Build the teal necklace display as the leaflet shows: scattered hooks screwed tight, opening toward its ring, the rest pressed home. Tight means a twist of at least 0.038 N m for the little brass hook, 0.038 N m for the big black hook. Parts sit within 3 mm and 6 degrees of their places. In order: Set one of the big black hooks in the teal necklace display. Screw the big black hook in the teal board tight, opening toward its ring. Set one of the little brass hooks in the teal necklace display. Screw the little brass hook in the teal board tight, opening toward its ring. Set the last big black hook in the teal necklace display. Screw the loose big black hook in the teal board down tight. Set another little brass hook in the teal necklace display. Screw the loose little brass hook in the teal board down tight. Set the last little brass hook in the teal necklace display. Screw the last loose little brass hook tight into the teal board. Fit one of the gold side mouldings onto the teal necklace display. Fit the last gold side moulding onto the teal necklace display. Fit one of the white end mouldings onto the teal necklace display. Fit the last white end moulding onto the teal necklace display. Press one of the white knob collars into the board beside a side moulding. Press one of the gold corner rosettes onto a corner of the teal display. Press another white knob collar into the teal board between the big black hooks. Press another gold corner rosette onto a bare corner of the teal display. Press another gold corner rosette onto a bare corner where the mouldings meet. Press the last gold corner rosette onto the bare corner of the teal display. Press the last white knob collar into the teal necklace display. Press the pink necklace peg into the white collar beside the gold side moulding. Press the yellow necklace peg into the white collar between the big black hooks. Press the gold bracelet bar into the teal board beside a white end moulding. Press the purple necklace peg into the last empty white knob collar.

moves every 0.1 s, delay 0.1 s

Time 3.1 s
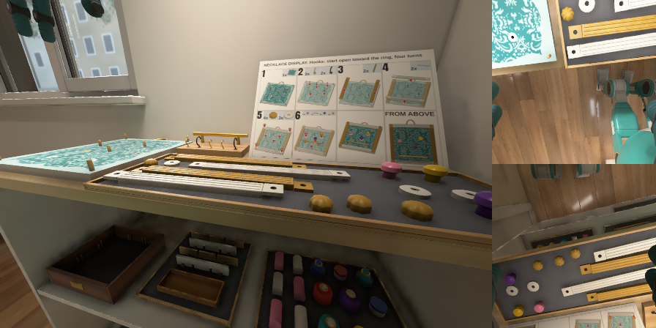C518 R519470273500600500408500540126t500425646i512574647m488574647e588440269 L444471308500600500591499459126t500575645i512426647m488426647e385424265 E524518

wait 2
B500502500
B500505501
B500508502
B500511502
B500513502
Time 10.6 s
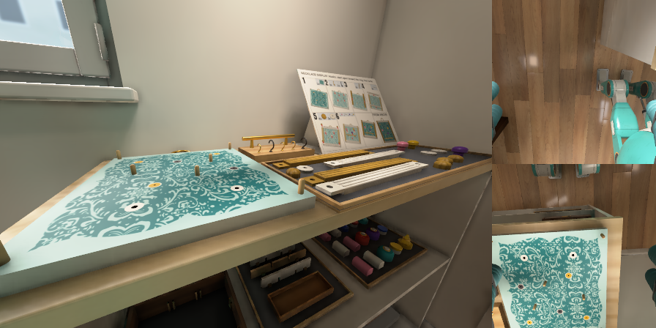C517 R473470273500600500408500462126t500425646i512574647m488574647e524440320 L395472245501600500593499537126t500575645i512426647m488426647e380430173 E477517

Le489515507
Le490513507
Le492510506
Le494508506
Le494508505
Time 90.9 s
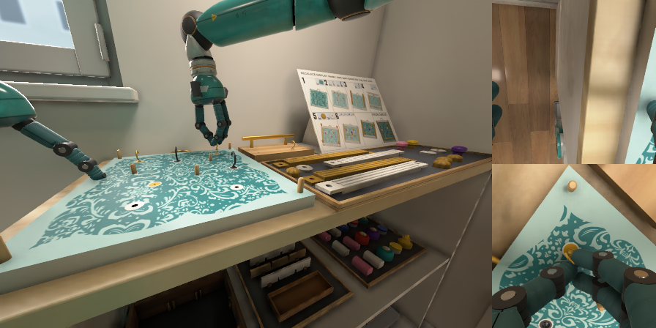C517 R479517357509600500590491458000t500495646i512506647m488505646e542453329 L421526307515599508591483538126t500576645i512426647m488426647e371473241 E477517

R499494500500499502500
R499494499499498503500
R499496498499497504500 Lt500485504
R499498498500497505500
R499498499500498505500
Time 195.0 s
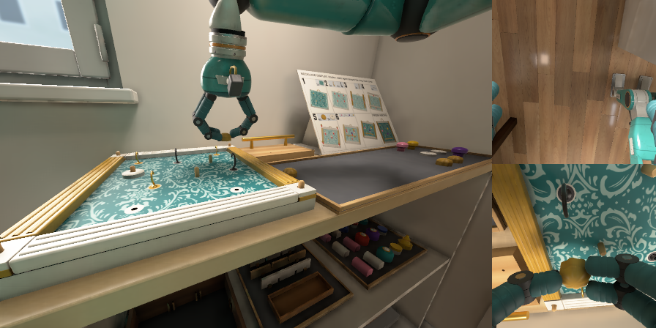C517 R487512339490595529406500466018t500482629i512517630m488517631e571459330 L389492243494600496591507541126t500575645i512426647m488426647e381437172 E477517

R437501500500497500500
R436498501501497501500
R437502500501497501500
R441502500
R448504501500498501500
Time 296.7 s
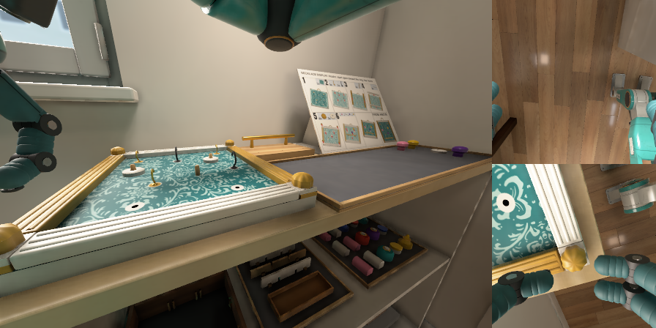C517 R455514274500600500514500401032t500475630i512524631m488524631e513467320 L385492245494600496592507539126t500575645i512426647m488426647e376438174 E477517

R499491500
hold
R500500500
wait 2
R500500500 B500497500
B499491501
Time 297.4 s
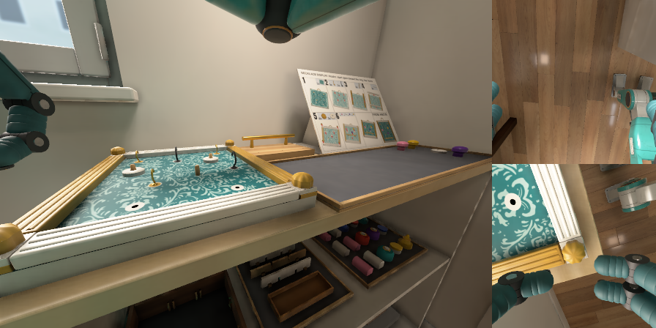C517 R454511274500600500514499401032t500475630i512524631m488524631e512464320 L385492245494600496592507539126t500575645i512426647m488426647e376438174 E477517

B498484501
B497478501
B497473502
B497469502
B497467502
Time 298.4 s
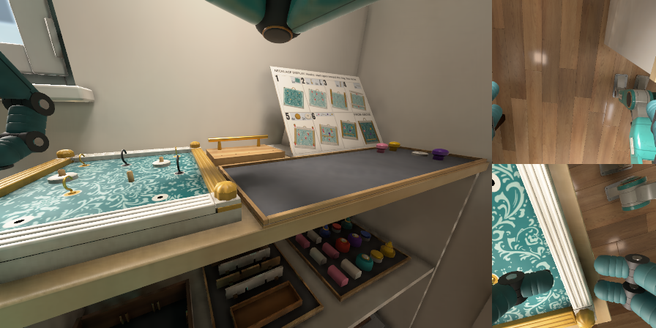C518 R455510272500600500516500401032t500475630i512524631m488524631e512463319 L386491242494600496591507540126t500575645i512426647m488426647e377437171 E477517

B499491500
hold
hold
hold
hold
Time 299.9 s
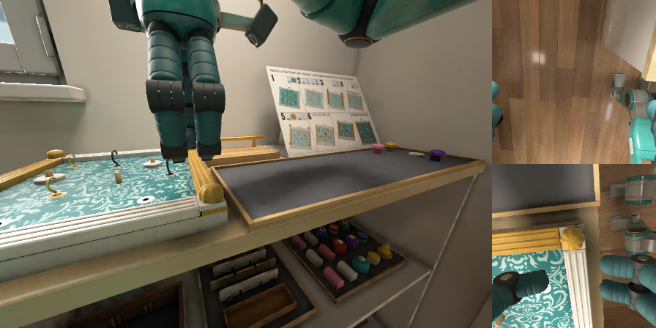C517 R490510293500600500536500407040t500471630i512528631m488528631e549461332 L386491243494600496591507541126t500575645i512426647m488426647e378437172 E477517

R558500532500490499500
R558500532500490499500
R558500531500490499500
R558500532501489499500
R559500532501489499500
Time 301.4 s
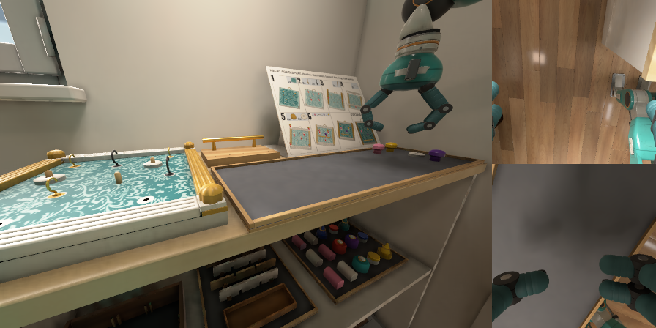C517 R582510344499600500580500440040t500471630i512528631m488528631e623438283 L387491243494600496591507541126t500575645i512426647m488426647e378437172 E477517

R557505532500489499500
R555510531501489499500
R550517527501490500500
R541521523500491500500
R528520517500494499500
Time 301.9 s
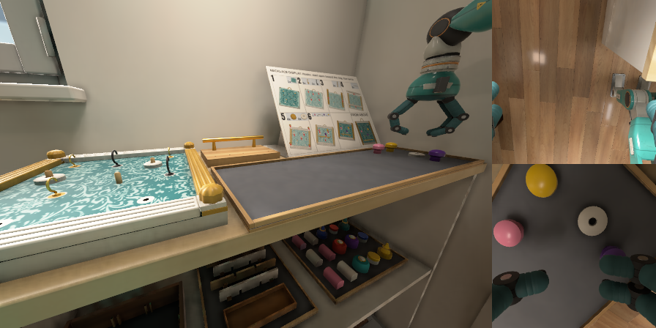C517 R612514361499600500590501457040t500471630i512528631m488528631e622442288 L387491243494600496591507541126t500575645i512426647m488426647e378437172 E477517

R517515511500496499500
R508508505
R501503501501499499500
R499501500
hold
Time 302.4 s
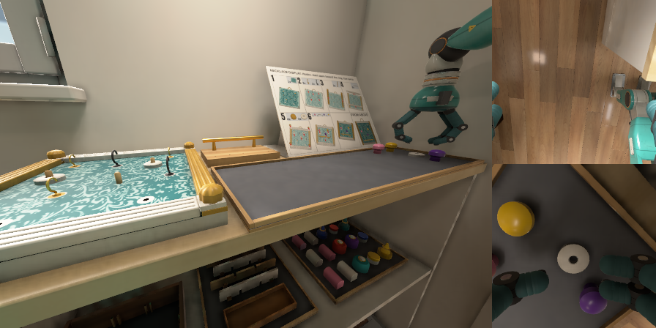C517 R621520366500600500593500463040t500471630i512528631m488528631e620447293 L387491243494600496591507541126t500575645i512426647m488426647e378437172 E477517

hold
hold
R499500500
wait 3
R500505500
R500512500499500500500
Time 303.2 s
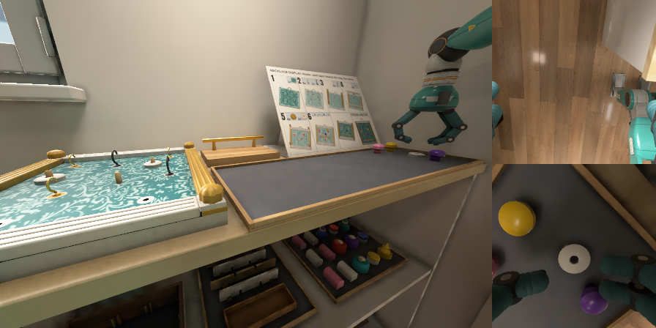C517 R621520366500600500593500463040t500471630i512528631m488528631e620447293 L387491243494600496591507541126t500575645i512426647m488426647e378437172 E477517

R499516500
R500516500
R500513500
R500510500
hold
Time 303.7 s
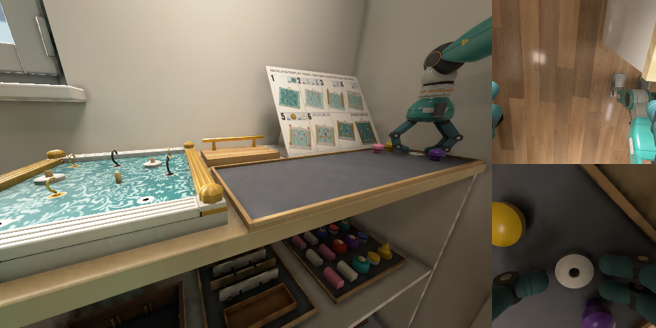C517 R621528366500600499593500463040t500471630i512528631m488528631e620449295 L387491243494600496591507541126t500575645i512426647m488426647e378437172 E477517

hold
R500500499t500507500i500495500m500495500
Rt500508500i500489500
Ri500494500m500494500
Ri500494499m500494499
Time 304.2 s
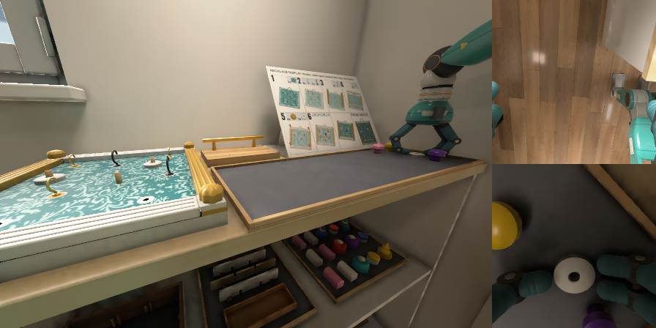C517 R621529366500600499593500463035t500474630i512526631m488526631e620449295 L387491243494600496591507541126t500575645i512426647m488426647e378437172 E477517

Rt500496499i500499499m500494499
Rt500497499i500498499m500499499
Rt500500498i500497498m500499499
Rt500503499i500496499m500498499
Rt500504499i500496499
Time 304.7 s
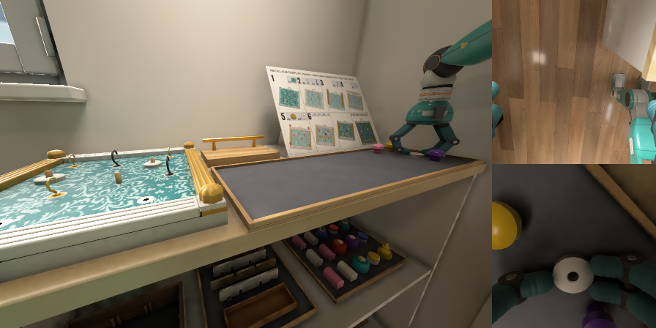C517 R621529366500600499593500463028t500475629i512520630m488520630e620449295 L387491243494600496591507541126t500575645i512426647m488426647e378437172 E477517

Rt500502500
Rt500503500i500496499
Rt500503499m500498499
hold
hold
hold
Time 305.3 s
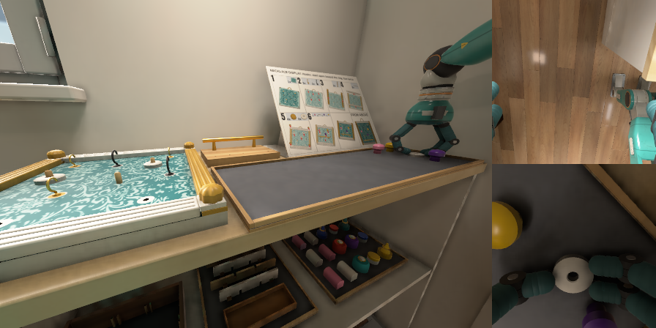C517 R621529366500600500593500463026t500476629i512520631m488520630e620449295 L387491243494600496591507541126t500575645i512426647m488426647e378437172 E477517

R500493500
R497483499
R485474496
R470469491
R456471486
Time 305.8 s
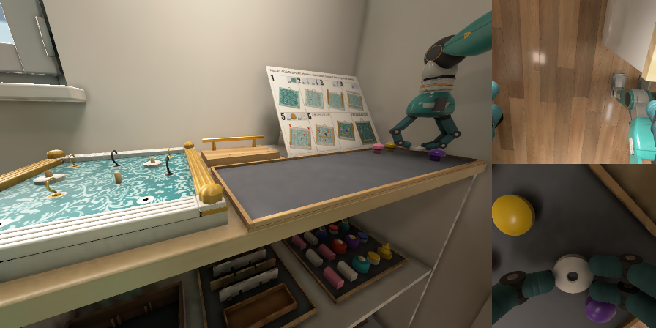C517 R618522365500600499593500463026t500476629i512519631m488519630e620447293 L387491243494600496591507541126t500575645i512426647m488426647e378437172 E477517

R446478483i500495498
R440487481500500501500i500496498
R438494480i500495498
R438498480t500504498m500497499
R437500480t500505498i500494497
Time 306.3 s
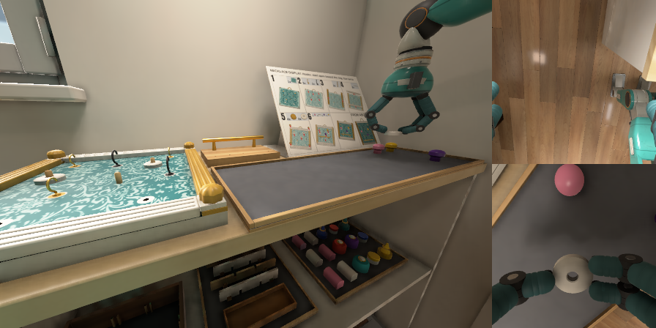C517 R589512356500600500593500463026t500476629i512519631m488519630e621442289 L387491243494600496591507541126t500575645i512426647m488426647e378437172 E477517

R437500481t500504498i500495497
R437500481t500503499i500496498m500498500
R437501480e484519530
R438500480e478517533
R438499481
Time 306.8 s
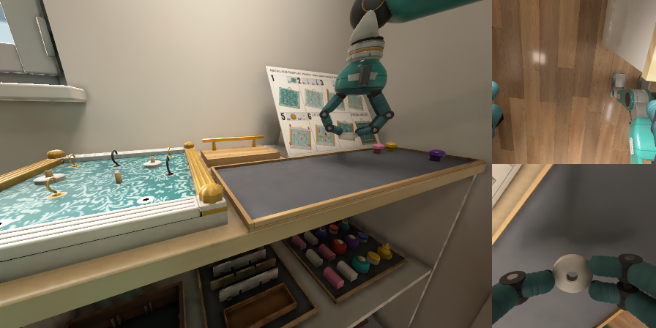C517 R555512344500600500593500463026t500476629i512519631m488519630e616450301 L387491243494600496591507541126t500575645i512426647m488426647e378437172 E477517

R438501480
R437501480
R437500480
R437500480500501501500e445514532
R437500480e442509527
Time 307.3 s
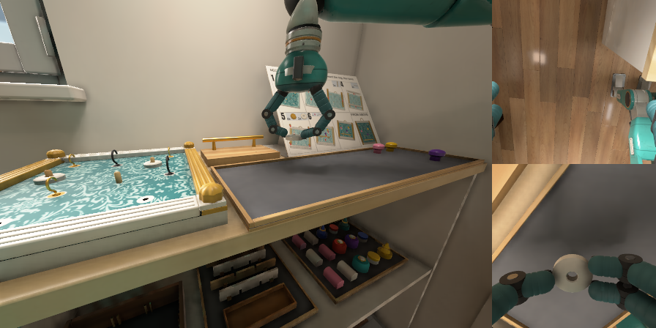C517 R524512334500600500593500463026t500476629i512519631m488519631e594461321 L387491243494600496591507541126t500575645i512426647m488426647e378437172 E477517

R438499480
R438500480
R437501480
R438500480
R437501480
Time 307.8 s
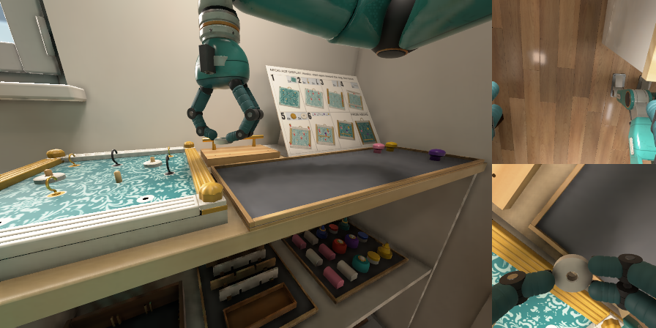C517 R486511322500600500593500463026t500476629i512519631m488519631e560465332 L386491243494600496591507541126t500575645i512426647m488426647e378437172 E477517

R439503481t500504498
R445507483m500498499
R453512484
R466513489t500505498i500495498m500497498
R479511494
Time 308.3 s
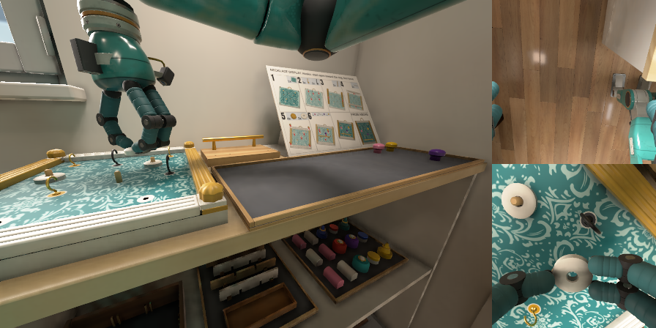C517 R455514312500600500593499462026t500476629i512519631m488519631e528467328 L387491243494600496591507541126t500575645i512426647m488426647e378437172 E477517

R491506498t500504498
R498502499t500503498i500496498m500499499
hold
R500500500
hold
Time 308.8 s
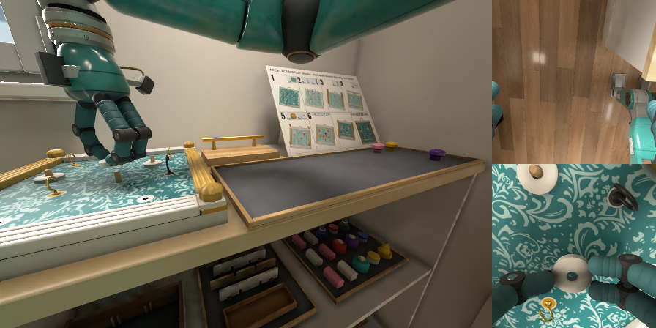C517 R450517310500600500593500463026t500476629i512519631m488519630e522468326 L386491243494600496591507541126t500575645i512426647m488426647e378437172 E477517

R501504499
R502508499500499499500
R501509499
R500508500
R500509500
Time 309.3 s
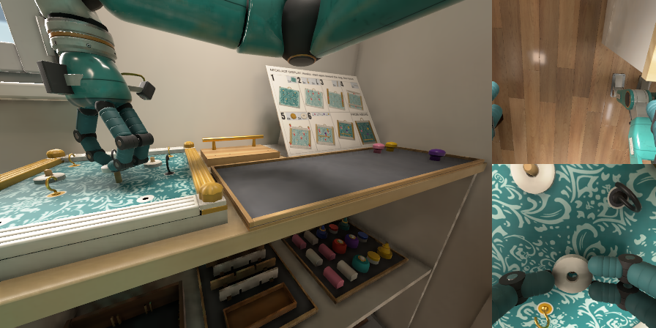C517 R450520309501600500593499463026t500476629i512519631m488519630e522469326 L386491243494600496591507541126t500575645i512426647m488426647e378437172 E477517

R501511500
R500511500
R500509500
R500505500
hold
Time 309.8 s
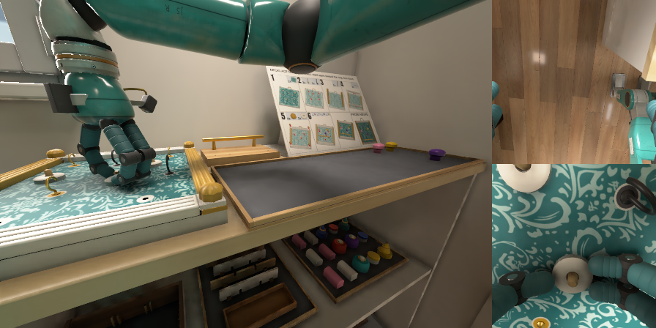C517 R450525309500600500593500463026t500476629i512519631m488519630e523472326 L386491243494600496591507541126t500575645i512426647m488426647e378437172 E477517

Rt500504499m500498499
Ri500495498m500497499
Ri500496499m500498500
Rt500501500i500499500m500499500
R500502500t500499500i500501500m500501500
R501501500t500497500i500502500m500502500
R501498500t500496500i500504500m500504500
R501490501t500495500i500505500m500505500
R504483502t500498500i500505500m500505500
R517478507t500500501
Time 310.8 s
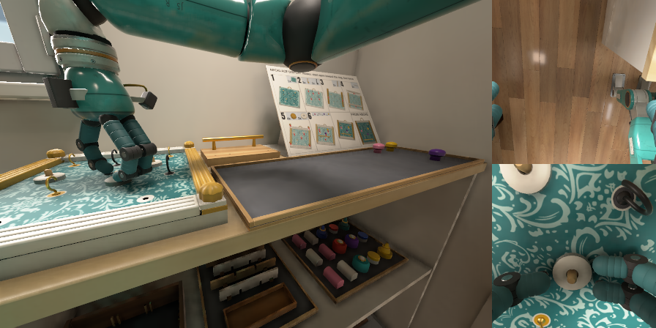C517 R450522310500600500593500463035t500472628i512523631m488523630e523471326 L386491243494600496591507541126t500575645i512426647m488426647e378437172 E477517

R531477513
R545484520i500501500
R554492524
R559497525e561495508
R559499525
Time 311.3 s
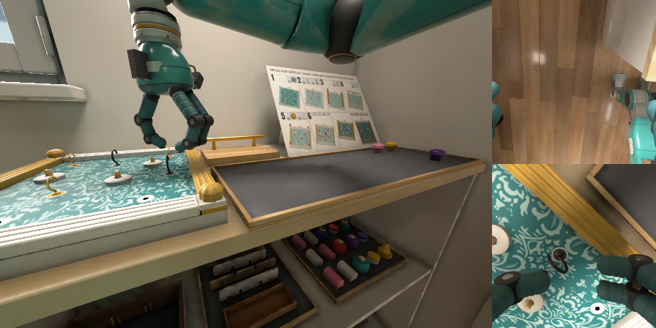C517 R472514319500600500593500463037t500472629i512526631m488526630e542467331 L387491243494600496591507541126t500575645i512426647m488426647e378437172 E477517

R559500525
R558500525
R558500525
R558500525
R558500525
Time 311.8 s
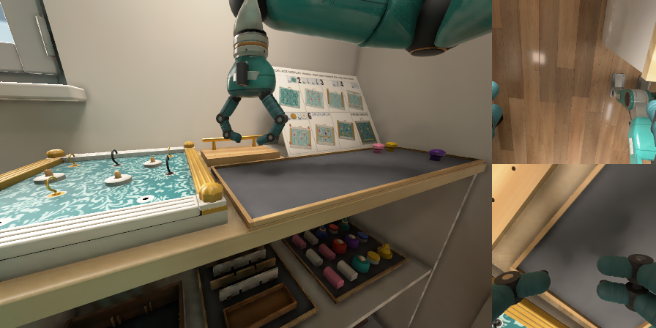C517 R504514333500600500593500463037t500472629i512526631m488526630e576465329 L387491243494600496591507541126t500575645i512426647m488426647e378437172 E477517

R558500525
R558500525e545485474
R559500525
R559500525500500499500
R558500525
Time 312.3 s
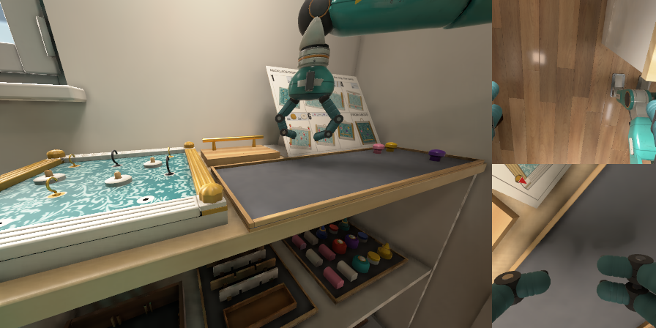C517 R536514347500600500593500463037t500472629i512526631m488526630e602459316 L387491243494600496591507541126t500575645i512426647m488426647e378437172 E477517

R557499525
R558499525
R558500525
R559500524
R559500524
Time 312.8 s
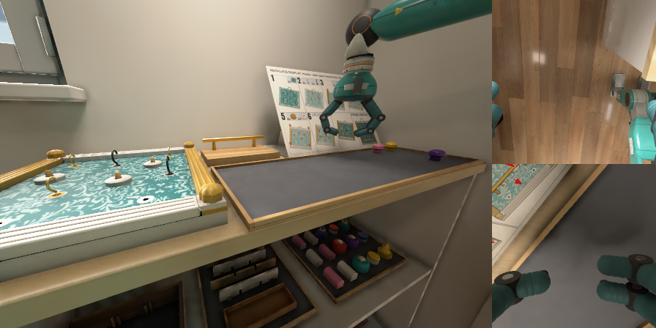C517 R568514361500600499593500463037t500472629i512526631m488526630e614452304 L386491243494600496591507541126t500575645i512426647m488426647e378437172 E477517

R557500524
R552503522
R545505519
R532507514500500499500
R520506509
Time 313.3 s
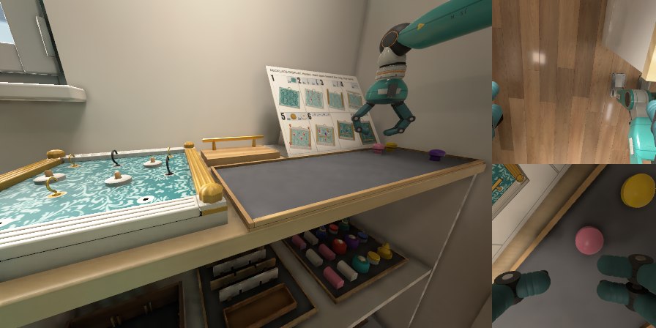C517 R596516373500600499593500463037t500472629i512526631m488526630e616452301 L387491243494600496591507541126t500575645i512426647m488426647e378437172 E477517

R509504504
hold
hold
R500500500
R500501500
R500506500
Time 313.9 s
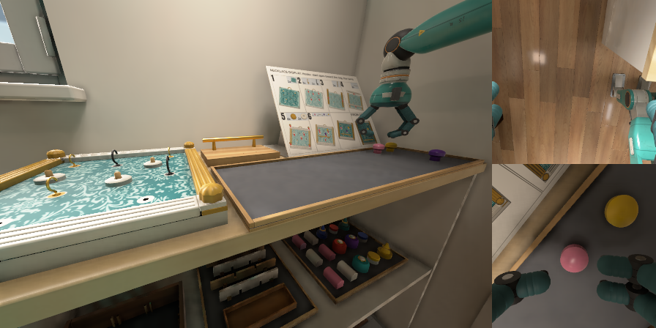C517 R600517375500600499593499463037t500472629i512526631m488526630e615454302 L387491243494600496591507541126t500575645i512426647m488426647e378437172 E477517

R501511500
R500515501
R500515501
R500513500
R500510499
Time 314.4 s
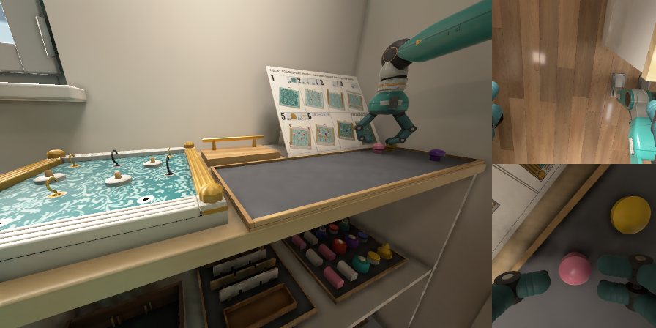C517 R600523375500600499593499463037t500472629i512526631m488526630e615455303 L386491243494600496591507541126t500575645i512426647m488426647e378437172 E477517

R500505500
hold
hold
Rt500505500i500496500m500496500
Rt500512500i500488500m500488500
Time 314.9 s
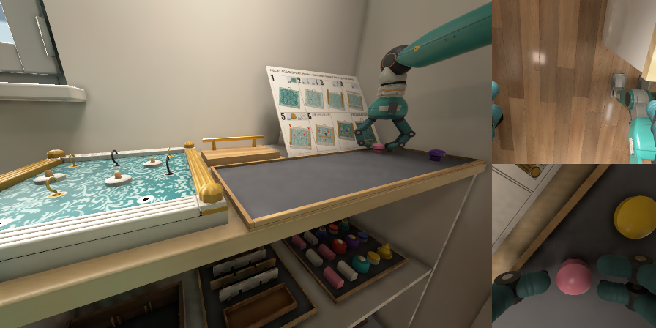C517 R600526375501600499593499463037t500472629i512526631m488526630e615456303 L387491243494600496591507541126t500575645i512426647m488426647e378437172 E477517

Rt500503499i500498499m500498499
Rt500500501i500498500m500498500
Rt500497500i500499500m500499500
Rt500503498i500493498m500494499
Rt500509495i500490496m500490497
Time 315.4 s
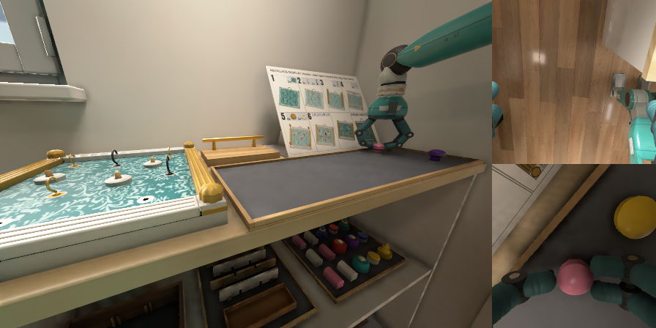C517 R600526375501600500593499463027t500477630i512521630m488521630e615456303 L387491243494600496591507541126t500575645i512426647m488426647e378437172 E477517

Rt500505500i500495500m500496500
Rt500503500i500499500m500499500
Rt500507498i500495498m500495498
Rt500512494i500491495m500491495
hold
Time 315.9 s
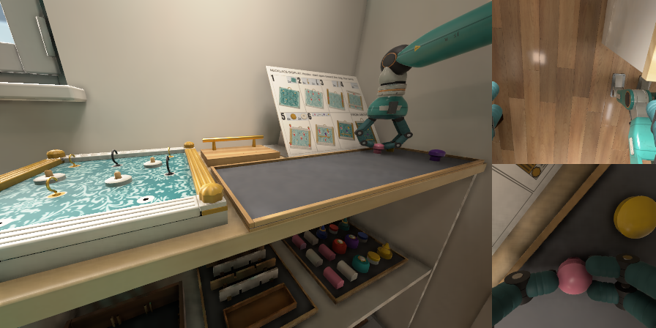C517 R600526375501600500593499463021t500480629i512517630m488518631e615456303 L387491243494600496591507541126t500575645i512426647m488426647e378437172 E477517

Rt500513494i500489495m500488495
hold
hold
R500493500m500488494
R497484499
R486475495
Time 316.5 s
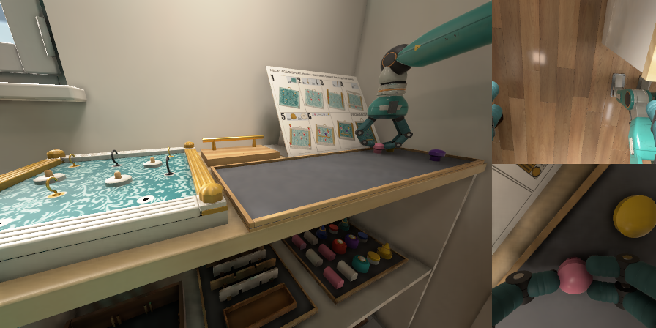C517 R600524375501600499593499463020t500481629i512517631m488518631e615456303 L387491243494600496591507541126t500575645i512426647m488426647e378437172 E477517

R472470490
R458471485501500501500
R448476482e498492500
R442485480e494496506
R440493479
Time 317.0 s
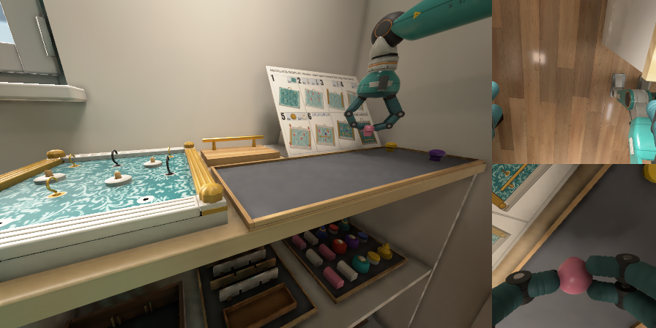C517 R586511370500600501593500463020t500481629i512517631m488518631e616451301 L387491243494600496591507541126t500575645i512426647m488426647e378437172 E477517

R440498479
R440500479
R439500479
R439500479
R439500479e470510526
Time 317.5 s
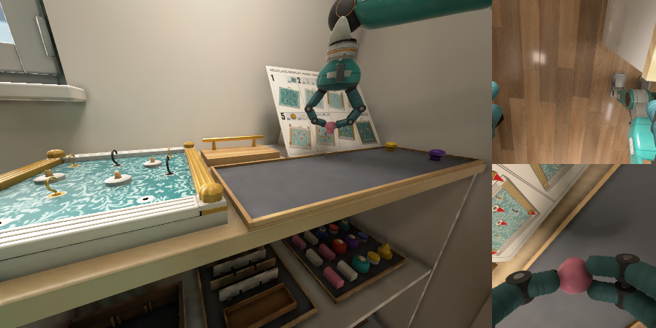C517 R549508357500600501593500463020t500481629i512517631m488518631e608455310 L387491243494600496591507541126t500575645i512426647m488426647e378437172 E477517

R439500479
R439500479
R439501478
R439500478
R440500479500500501500
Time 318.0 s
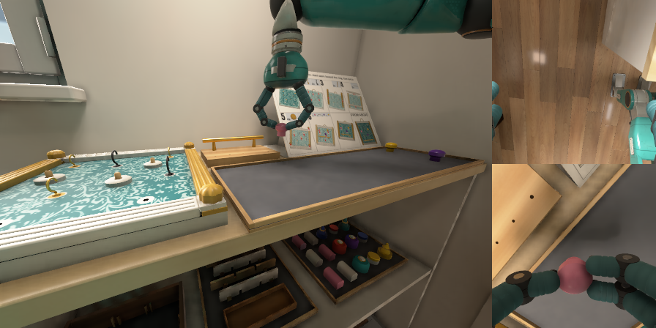C517 R516508345500600500593500463020t500481629i512517631m488518631e587461325 L387491243494600496591507541126t500575645i512426647m488426647e378437172 E477517

R439500479e447503515
R440500479
R439500478
R439500478
R440499479
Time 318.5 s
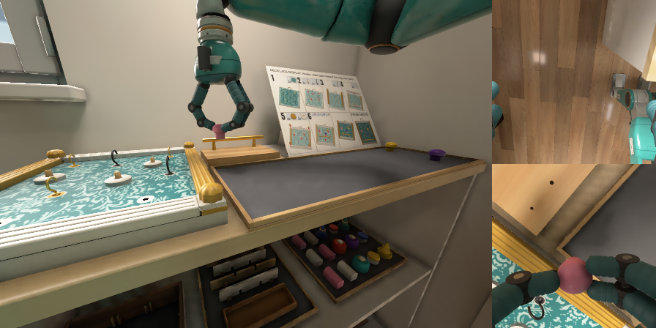C517 R483508333500600500593500463020t500481629i512517631m488518631e557463332 L387491243494600496591507541126t500575645i512426647m488426647e378437172 E477517

R440499479
R439500478
R439501478
R440501479
R441503479
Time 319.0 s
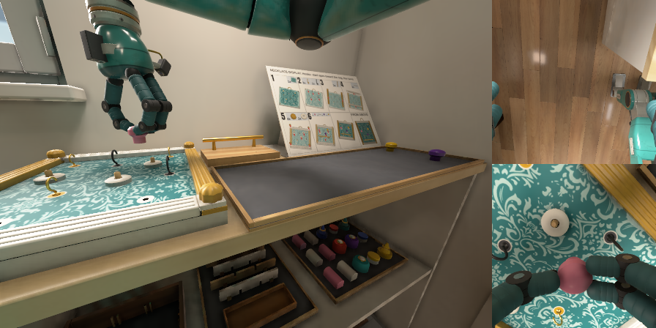C517 R450508320500600500593500463020t500481629i512517631m488518631e523463326 L386491243494600496591507541126t500575645i512426647m488426647e378437172 E477517

R446508481
R453512484
R468512490t500512495i500488494m500487493
R481510494
R491506498
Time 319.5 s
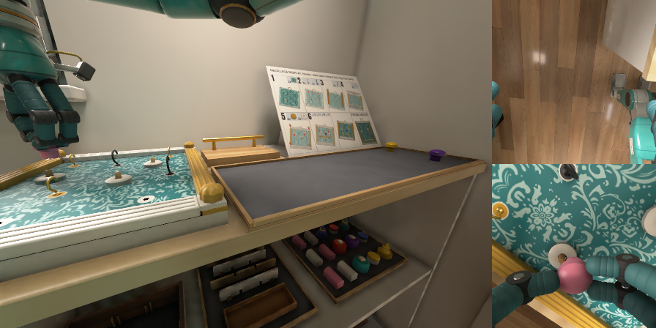C517 R423513311501600500593499463020t500481629i512517631m488518631e498462309 L386491243494600496591507541126t500575645i512426647m488426647e378437172 E477517

hold
hold
hold
R500504502
R500508503499500500500t500515491i500488493m500487492
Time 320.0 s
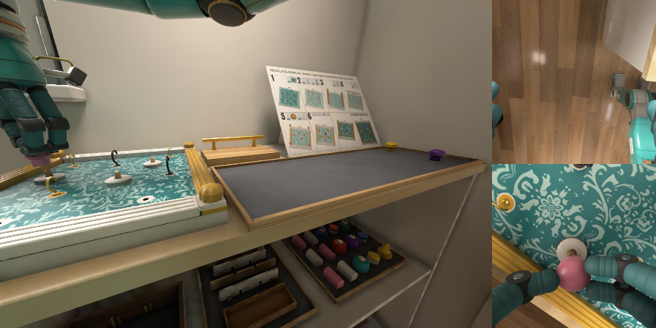C517 R421514310500600500593500463020t500480630i512516631m488517631e496463307 L387491243494600496591507541126t500575645i512426647m488426647e378437172 E477517

R500510502t500518488i500486492m500485491
R500510501t500519487
R500511500m500485491
R501513499
R501516499
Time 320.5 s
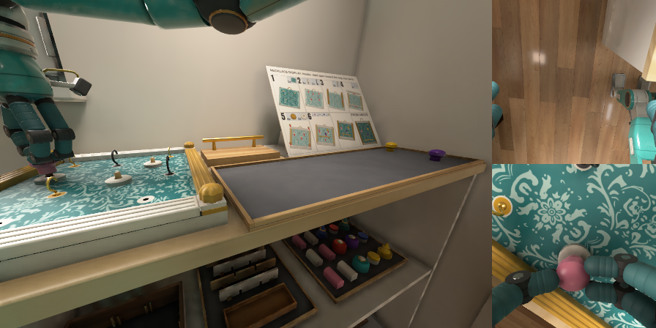C517 R421518311499600500593501463020t500480631i512516630m488516630e496465308 L387491243494600496591507541126t500575645i512426647m488426647e378437172 E477517

R501518500
R500515499m500485493
R500514499
R500509499
R500504499
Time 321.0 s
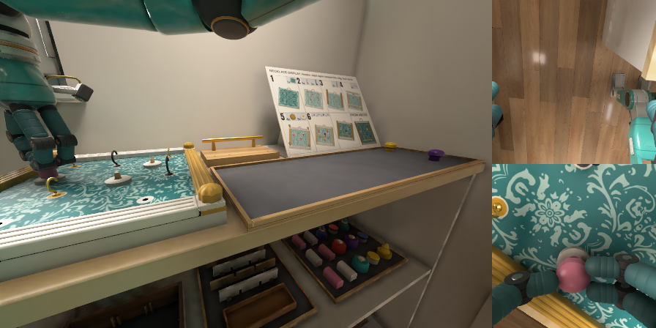C517 R420520311499600500593501463020t500480629i512517629m488517629e496466308 L386491243494600496591507541126t500575645i512426647m488426647e378437172 E477517

R500503499
R500503499
hold
hold
R500501499
R500498499
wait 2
Rt500515492i500488494m500488494
